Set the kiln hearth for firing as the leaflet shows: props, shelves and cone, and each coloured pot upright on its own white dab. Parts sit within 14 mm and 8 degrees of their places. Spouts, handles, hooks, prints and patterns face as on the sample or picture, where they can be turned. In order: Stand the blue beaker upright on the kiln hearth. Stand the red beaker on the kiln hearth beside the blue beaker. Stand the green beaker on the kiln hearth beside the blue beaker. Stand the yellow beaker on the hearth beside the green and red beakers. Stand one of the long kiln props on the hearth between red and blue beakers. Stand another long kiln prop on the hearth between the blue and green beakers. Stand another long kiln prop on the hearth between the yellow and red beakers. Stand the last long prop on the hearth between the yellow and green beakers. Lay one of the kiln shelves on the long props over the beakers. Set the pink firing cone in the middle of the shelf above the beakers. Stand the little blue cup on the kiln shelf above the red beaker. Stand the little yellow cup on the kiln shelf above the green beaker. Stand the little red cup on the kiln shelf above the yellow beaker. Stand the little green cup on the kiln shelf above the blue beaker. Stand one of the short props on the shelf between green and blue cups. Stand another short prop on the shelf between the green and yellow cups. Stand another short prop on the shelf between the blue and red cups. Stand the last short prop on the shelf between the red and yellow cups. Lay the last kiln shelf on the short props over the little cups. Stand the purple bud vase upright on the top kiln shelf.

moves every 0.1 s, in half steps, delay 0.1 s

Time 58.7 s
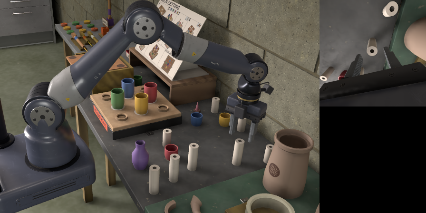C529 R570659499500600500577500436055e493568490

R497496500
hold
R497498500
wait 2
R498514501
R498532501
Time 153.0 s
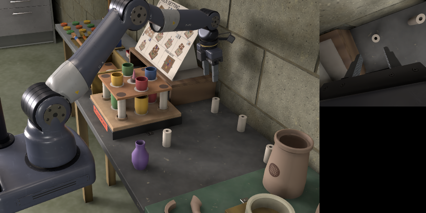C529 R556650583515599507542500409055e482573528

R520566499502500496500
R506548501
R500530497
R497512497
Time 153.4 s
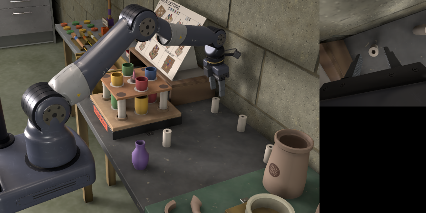C529 R562664583518598508542500409055e488581530

hold
R500498500
hold
R499500498
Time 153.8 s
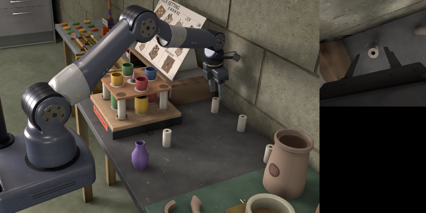C529 R562666583518598509542500409055e488581530

R499514498
R499530498
R499544498
R500550500500500500469
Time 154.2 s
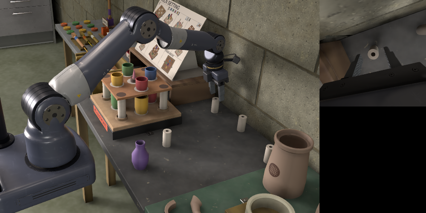C529 R562670583518598508542500409055e488582530

R499542498
R499526498
R499508498
R499502498
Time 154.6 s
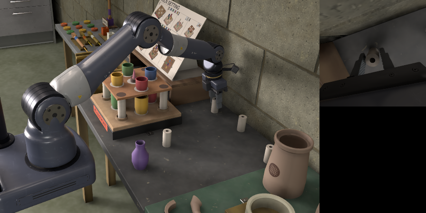C529 R562678583518598508542500409032e490586532

hold
hold
R499478498500500500496
R497454500
R494422499
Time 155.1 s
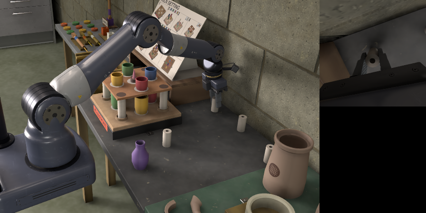C529 R562676583518598508542500409028e490586531

R487402500
R477390503
R467392507
R455398508
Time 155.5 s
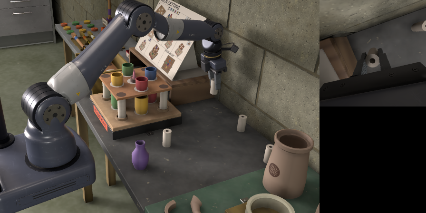C529 R557652584518598508542500409028e483574528

R445404512
R432416515
R423426517
R412438518
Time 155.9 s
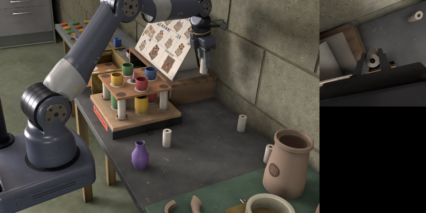C529 R545636587518598508542500409028e475565526

R406450520
R398460521
R396470521
R394484522
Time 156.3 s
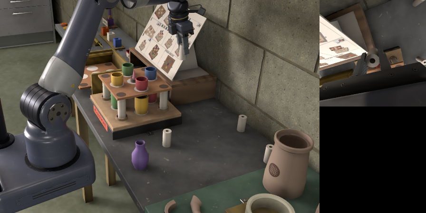C529 R524626592518598508542500409028e461555524

R393496523
R395508524
R400522523
R419540518
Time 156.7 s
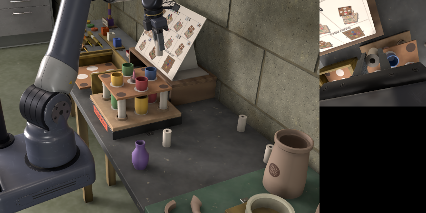C529 R501626597518598508542500409028e450550522

R444550510
R473544504
R490532500
R499514498
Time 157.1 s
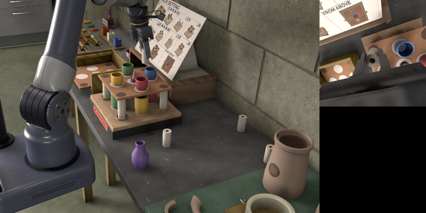C529 R491636600518598508542500409028e445549524

R500504497
hold
hold
R500508497
R500518497
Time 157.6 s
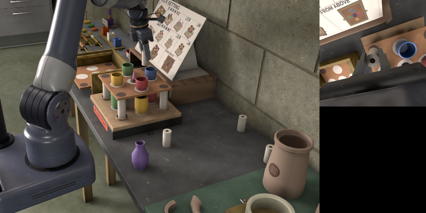C529 R491637600518598508542500409028e446550524

R500522497
R500518497
R500512497
R500508497502500499518
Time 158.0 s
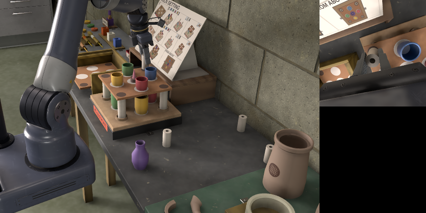C529 R491642600518598508542500409028e446550526

R500504497
R500500497500500500500
hold
hold
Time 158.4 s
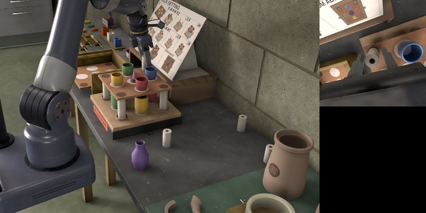C529 R491643600518598508542500409046e446551526

hold
R499478498
R500454497
R501426494
R503410485498500501509
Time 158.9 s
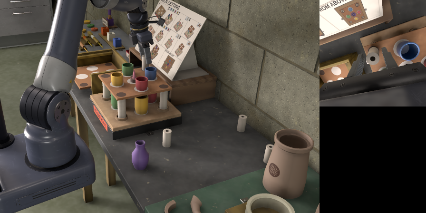C529 R491638600518598509542500409046e446550524

R508408465500500503500
R516424443498500504500
R522454420497500505500
R526484406497500505500
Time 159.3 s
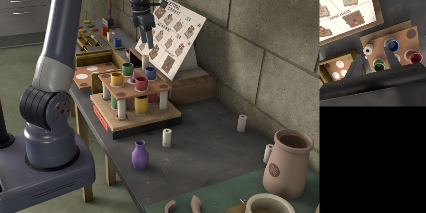C529 R493620593516598508542500409055e443545516

R528508399498500507500
R528524399498500507500
R527536400497500505500
R525542404497500505500
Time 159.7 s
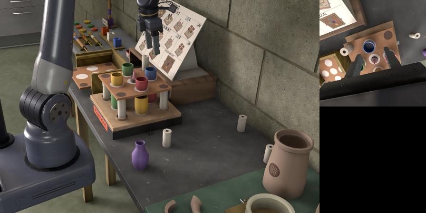C529 R499621572512599506542501409055e442541504

R525548407497500505500
R526554409497500505500
R524558413497500505500
R523560414497500505500
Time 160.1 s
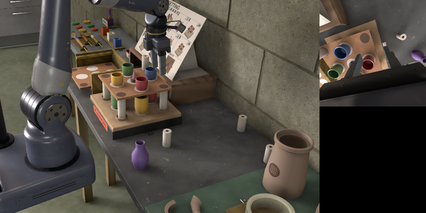C529 R505633549507600504542501409055e443540497

R522562417497500505500
R521568418497500505500
R520572424497502505500
R518574431495500504500
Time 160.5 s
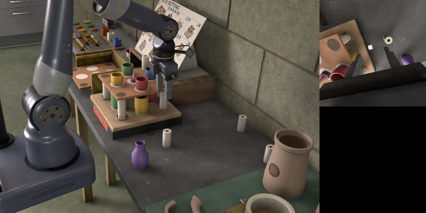C529 R509646534503600502542501409055e447541496

R515572446497500503500
R509566464
R505552481
R502532493
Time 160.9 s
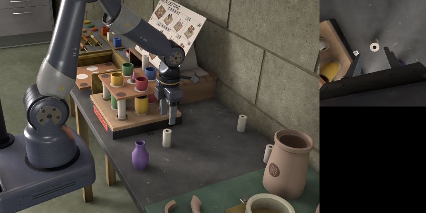C529 R512662522500600501542501409055e457544497

R499514498
hold
hold
hold
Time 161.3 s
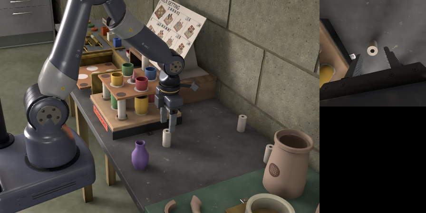C529 R512666521500600501542500409055e460545498

hold
hold
R500500500
R501502502
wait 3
R500514497
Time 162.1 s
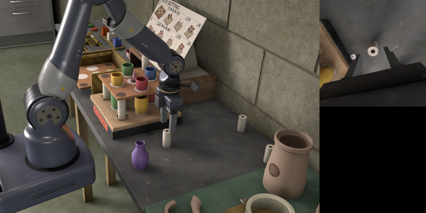C529 R513666521500600501542500409055e460546498

R500530497
R499546498498500501500
R499550498500500500469
R500540500500500500500
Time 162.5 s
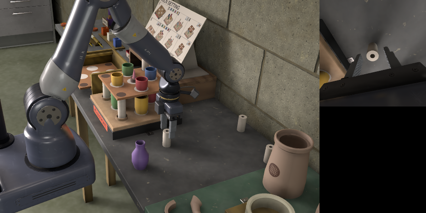C529 R513675521500600500542500409049e467549501

R500526500
R500512500
R499502498
hold
